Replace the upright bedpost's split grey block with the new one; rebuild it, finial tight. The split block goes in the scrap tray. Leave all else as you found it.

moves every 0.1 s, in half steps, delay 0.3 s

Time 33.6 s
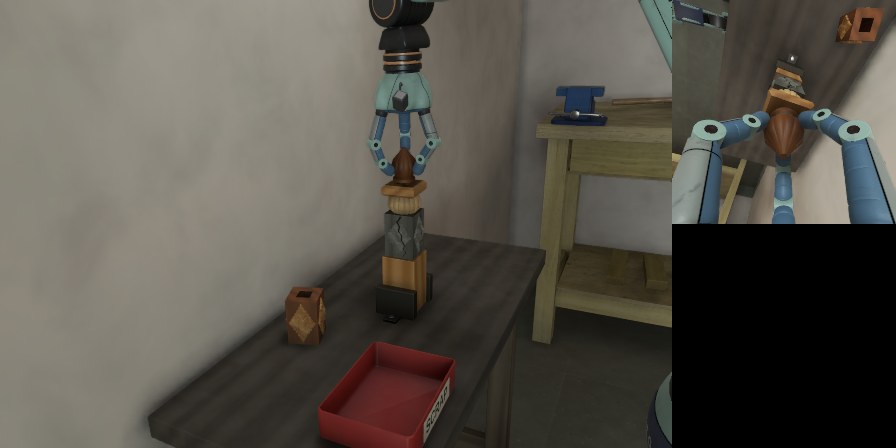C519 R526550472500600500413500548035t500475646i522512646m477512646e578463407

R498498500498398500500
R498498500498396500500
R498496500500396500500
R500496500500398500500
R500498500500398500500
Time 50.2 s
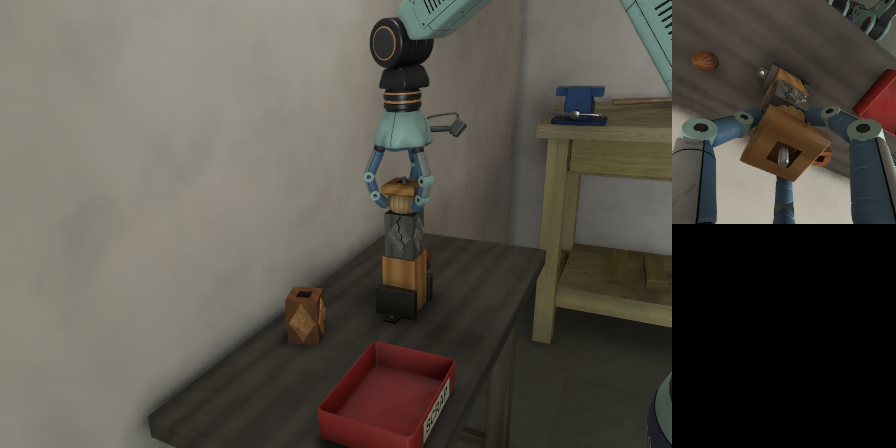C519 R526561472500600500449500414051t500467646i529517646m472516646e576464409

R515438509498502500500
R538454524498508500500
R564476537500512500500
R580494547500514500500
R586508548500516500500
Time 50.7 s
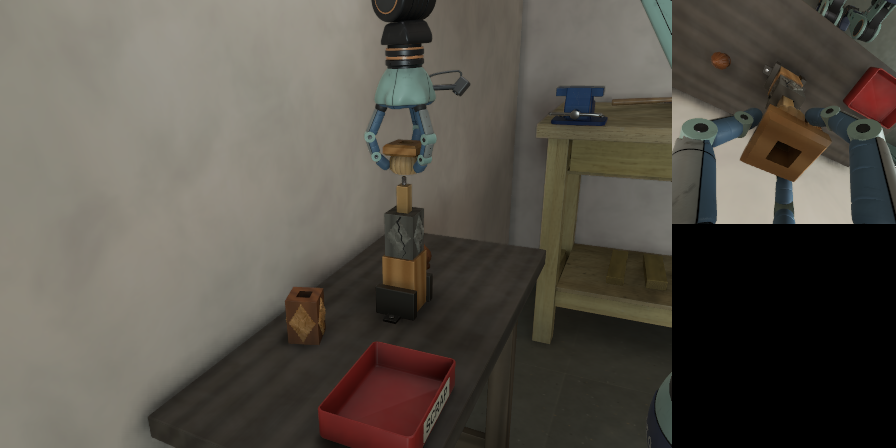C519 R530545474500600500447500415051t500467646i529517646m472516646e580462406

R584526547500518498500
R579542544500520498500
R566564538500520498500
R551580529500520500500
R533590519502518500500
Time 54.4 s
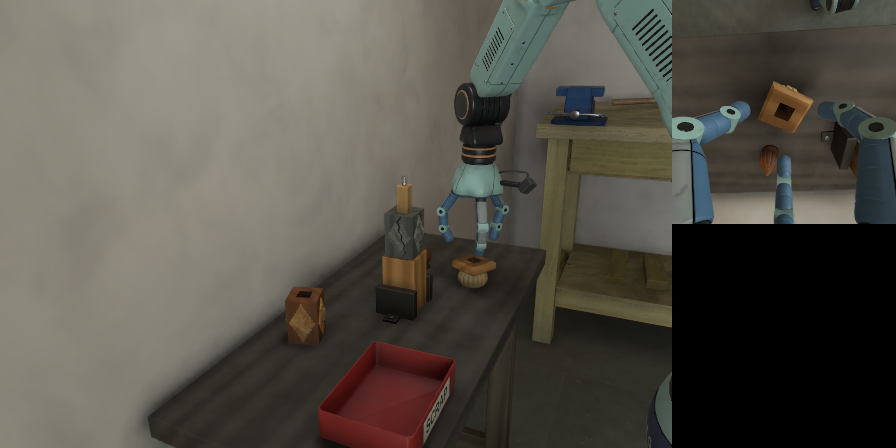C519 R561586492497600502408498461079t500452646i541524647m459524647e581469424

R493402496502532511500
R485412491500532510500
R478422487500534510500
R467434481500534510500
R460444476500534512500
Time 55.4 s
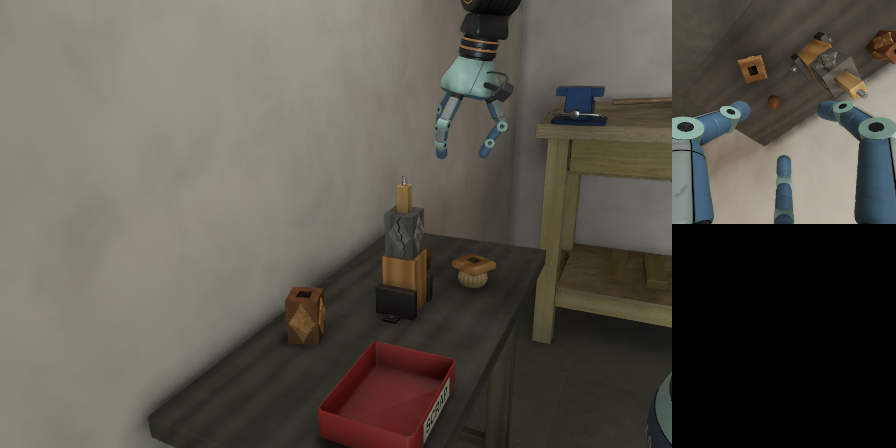C519 R547544483481597512405479523079t500452646i541524647m459524647e589457399

R423516454498530512500
R449544469498518508500
R474570485499508506500
R491584494
R498584498
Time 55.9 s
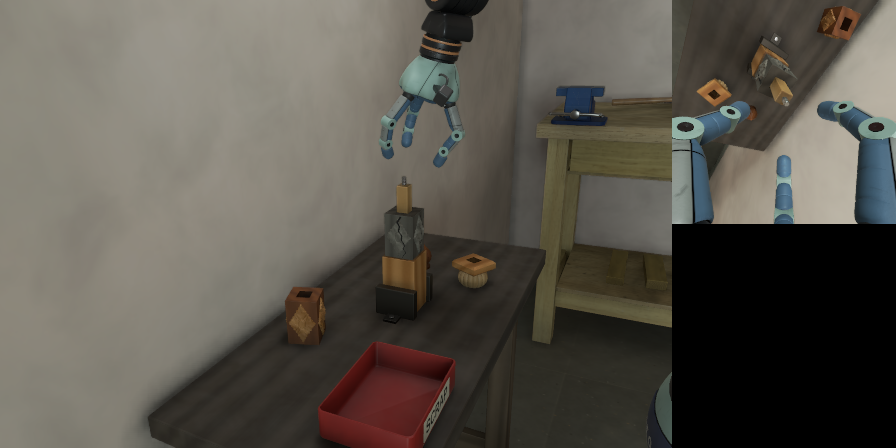C519 R527549472474595516418470548079t500452646i541524647m459524647e588457395

R502578500
R502568500
R500554500
R500538498
R500518500
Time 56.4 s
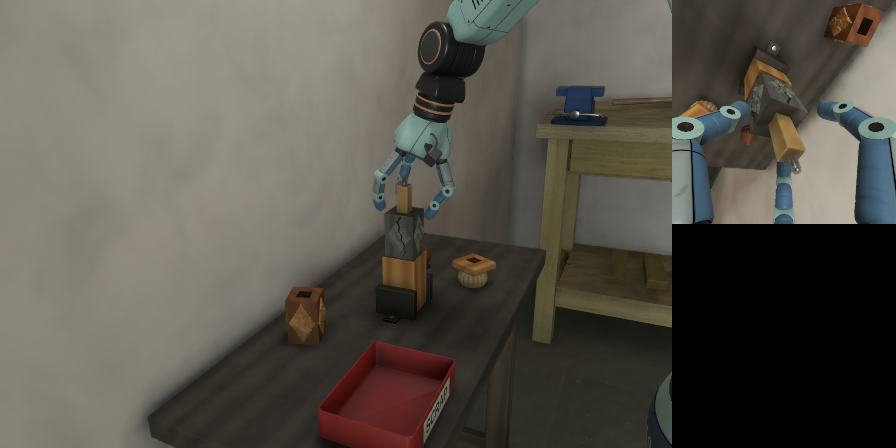C519 R526570472473595516418469548079t500452646i541524647m459524647e582460402

hold
hold
Rt500506501i495497500m505497500
Rt500512501i490494500m510494500
Rt500512500i490494500m510494500
Rt500511500i490494500m510494500
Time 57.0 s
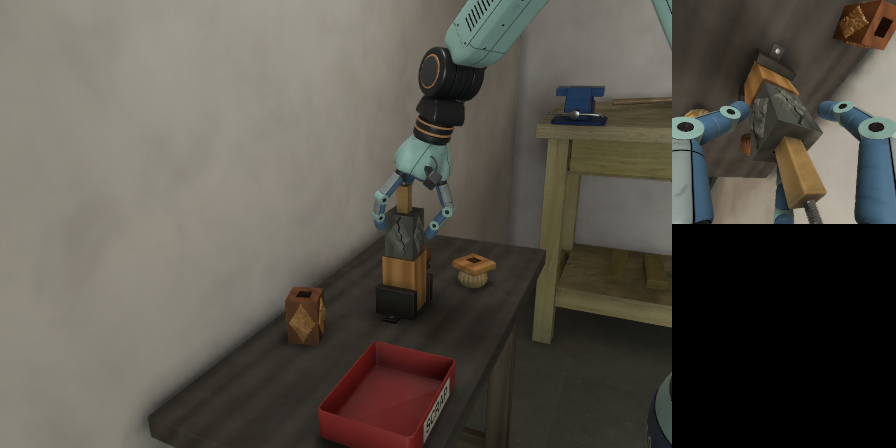C519 R526574472473595516418469548077t500454646i540523647m459523647e581461404

Rt500503499i496498499m505497499
Rt500508497i488494496m513493496
Rt500514495i480489492m520489492
Rt500515495i479489492m521489492
hold
hold
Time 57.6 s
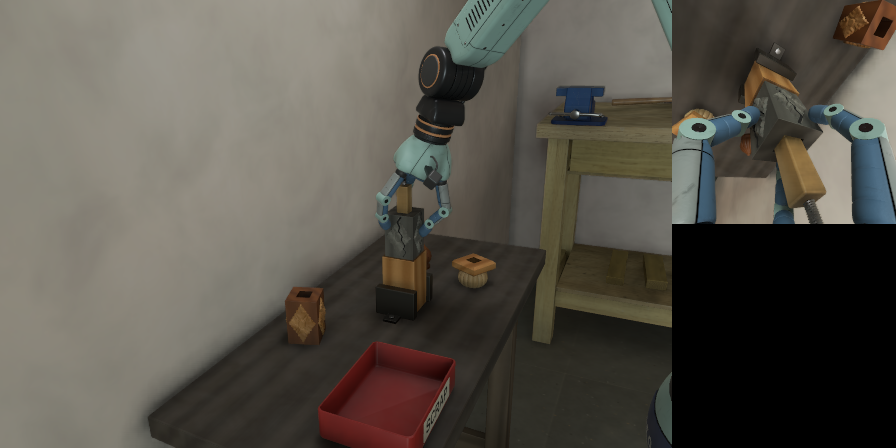C519 R526574472473595516418469548058t500464646i532518647m467518647e581461404

R500482500
R500462500
R502440498
R500422500
R500414500
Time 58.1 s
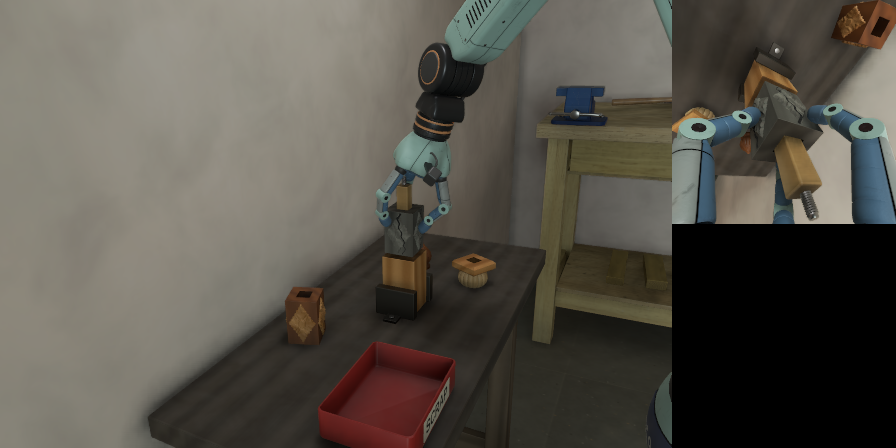C519 R526568472473595516418469548057t500465646i532517646m467518646e582460403

R500414500
R500416502
R500418500i480492493
R497422485
R493430466
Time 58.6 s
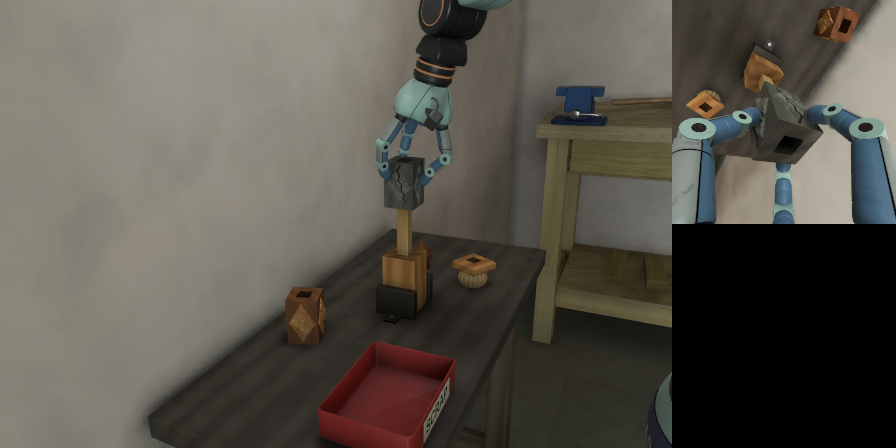C519 R526547472473595516418469548057t500465646i532517646m467518646e588457394

R486456436
R483484411
R481498400
R482500398
R481500400
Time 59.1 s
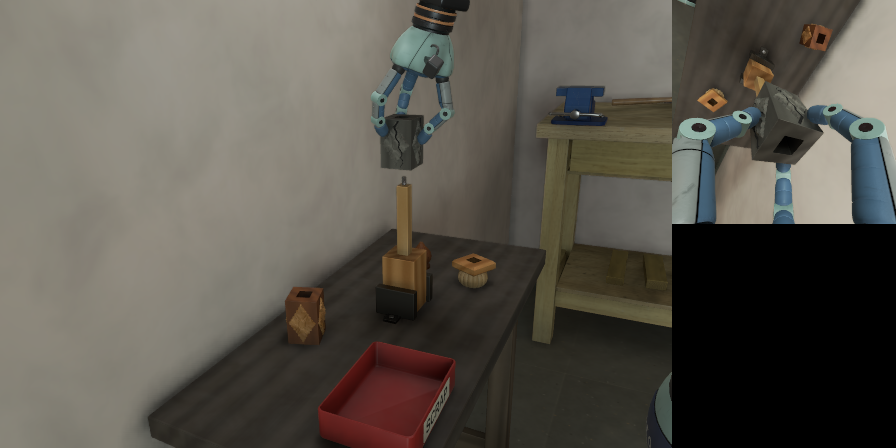C519 R523533458473595516418469548057t500465646i532517646m467518646e596454384

R481502400
R479510400
R481520402
R482532407
R483544413t500513496i479493493m521491493
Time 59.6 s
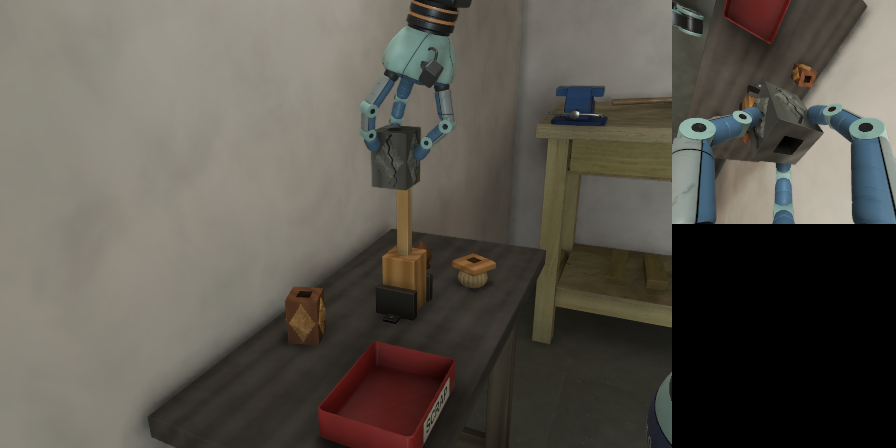C519 R517534431473595516418469548057t500465646i532517646m467518646e607453379

R483558419
R486570428
R489582443
R493590456
R494596468
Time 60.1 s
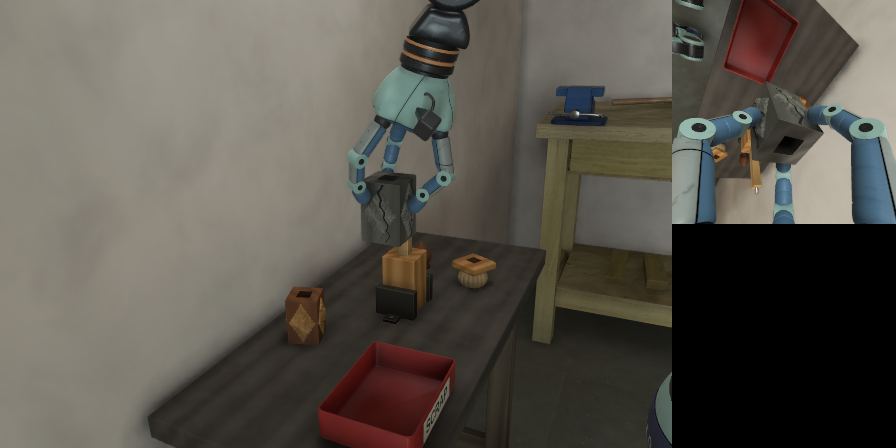C519 R512550406474595516418469548057t500465646i532518646m467518646e607453384

R496598479
R498598487
R501600494
R500594498
R502584500
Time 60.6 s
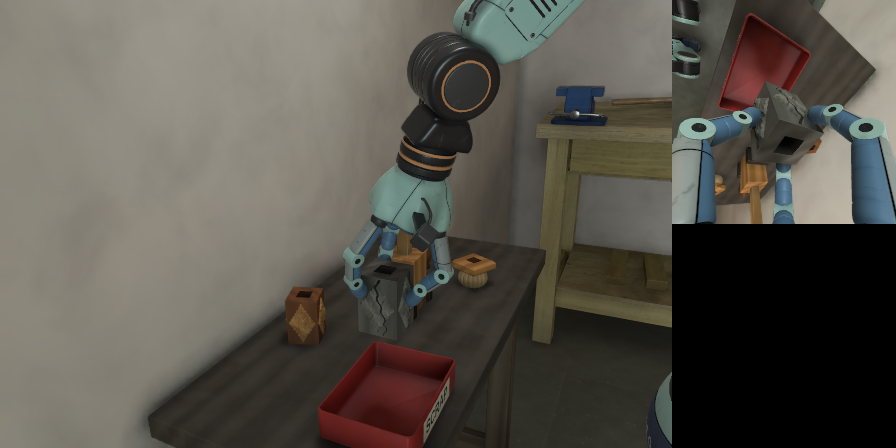C519 R511577399474595516418469549057t500465646i532518646m467518646e591455386

R502564500
R502546500
R500536500
R500530498t500510497i484494495m517493495
R500516498t500503499i494498499m506498499
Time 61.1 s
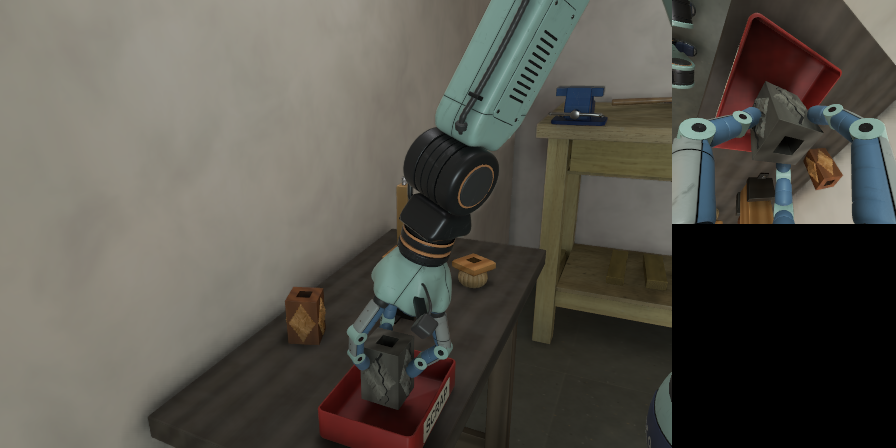C519 R511596399474595516418469549057t500465646i532518646m467518646e573461388

Rt500499500i501501500m499500500
Rt500496500i503501500m497501500
R500502502t500495500i504502500m496502500
Rt500489500i508505500m492505500
Rt500491501m495504500
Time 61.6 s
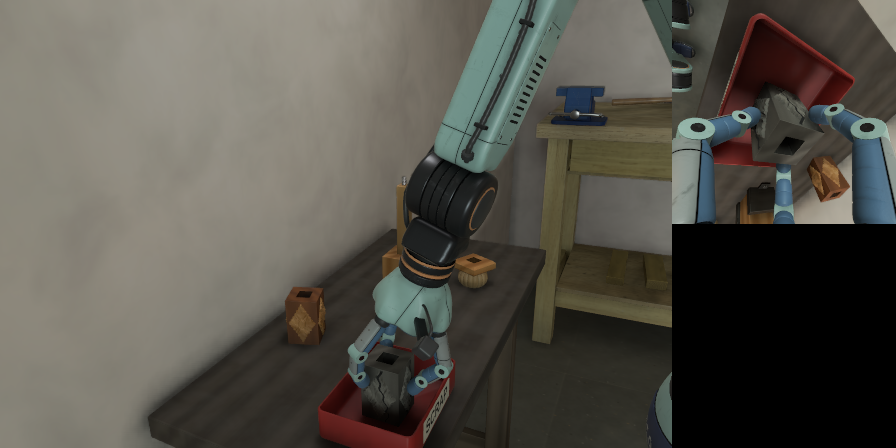C519 R511599399474595516418469549062t500463646i534519646m464519647e569463388

Ri504503500
hold
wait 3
R500482500
R500462502
R499440504
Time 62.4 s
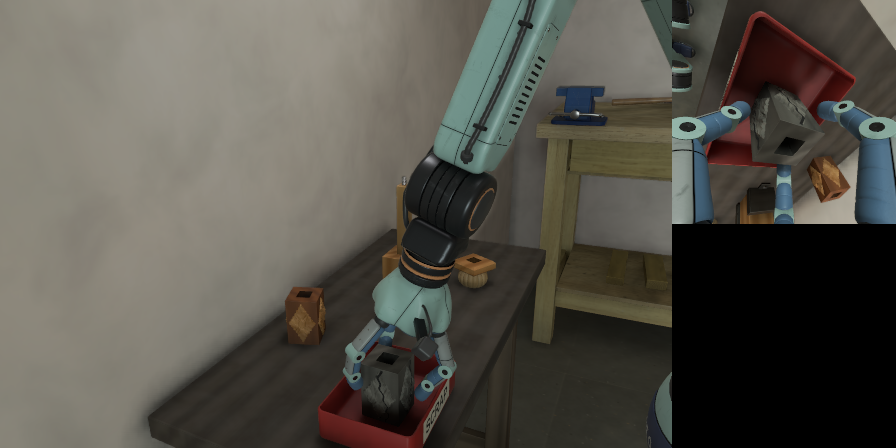C519 R511599399474595516418469549078t500453647i541523646m459524647e569463388

R494426509500498500500
R479442535500492500500
R460470566500488500500
R449490584500484500500
R448498586500484500500
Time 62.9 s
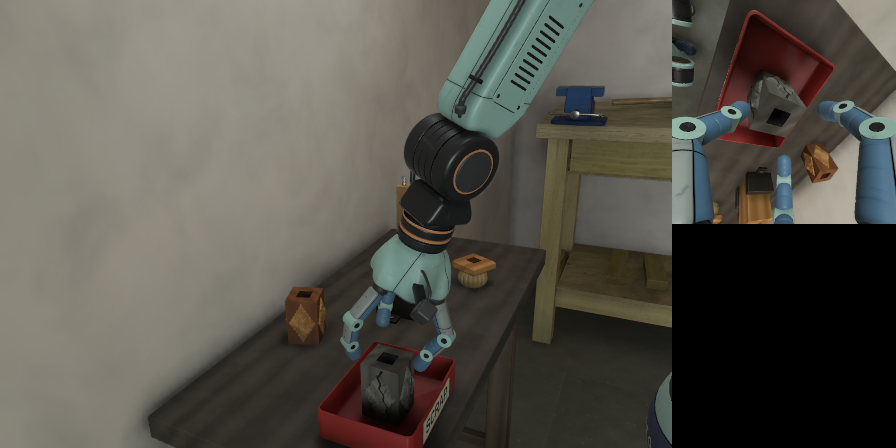C519 R509584402473595515417469546078t500453647i541523646m459524647e581458388

R450500586502484502500
R450502586502482502500
R448506587502482502500
R448508586502484502500
R451508580502484502500
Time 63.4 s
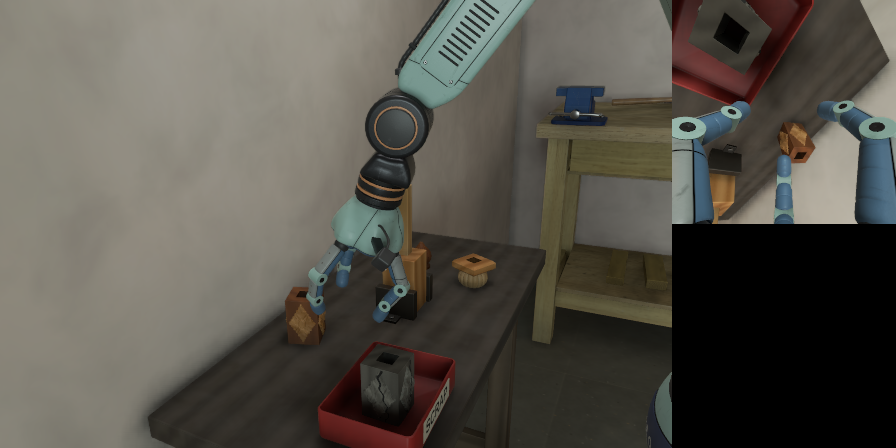C519 R495583426470595510411469534078t500453647i541523646m459524647e572463395

R457510571504486503500
R469510553504490503500
R479506535502494502500
R491502516
hold
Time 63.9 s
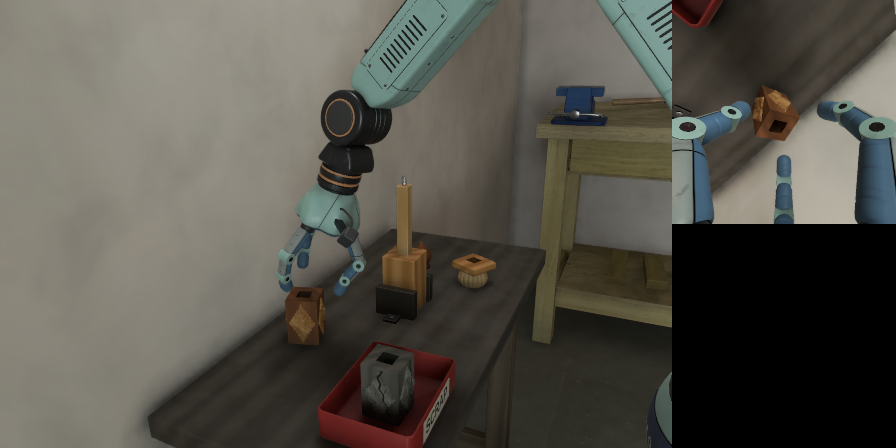C519 R484585445468594507408467522078t500453647i541523646m459524647e561471406

R500500500
hold
R500502500
R502514502500498500500
R503530505
R503546505
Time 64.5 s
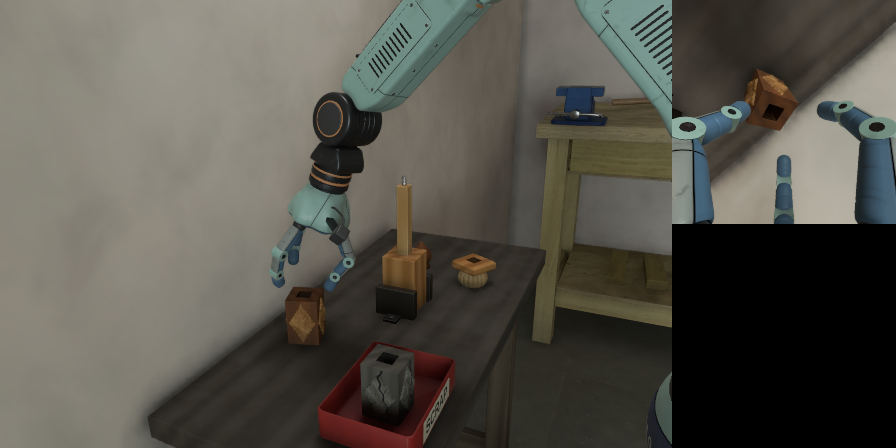C519 R482586449467594507408466520078t500453647i541523646m459524647e560473407

R504554503
R502546500
R500534500
R500518500
hold
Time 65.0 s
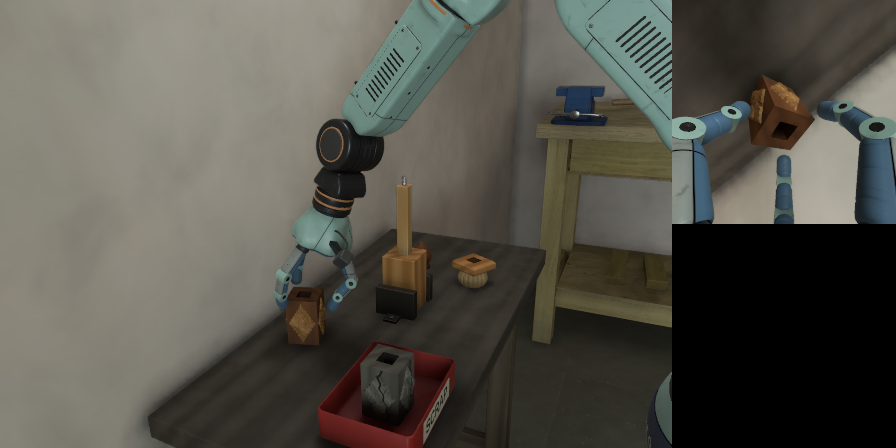C519 R483597450467594507408466519078t500453647i541523646m459524647e555477411

hold
Rt500506500i495497500m505497500
Rt500512500i490494500m510494500
Rt500512500i490494500m510494500
Rt500511500i490495500m510494500
Rt500503499i495497499m505497499
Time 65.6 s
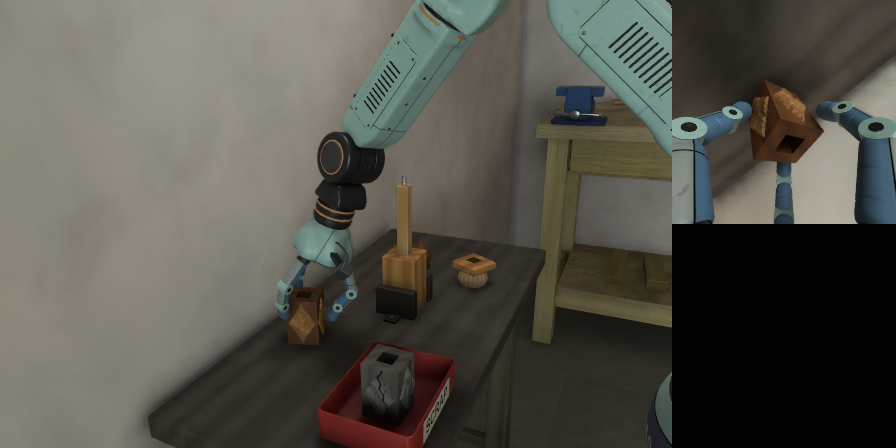C519 R483599450467594507408466519064t500461647i535520647m465520647e554479411

Rt500509497i487493496m513493496
Rt500514495i479488492m521489492
Rt500515495
hold
hold
R500482500
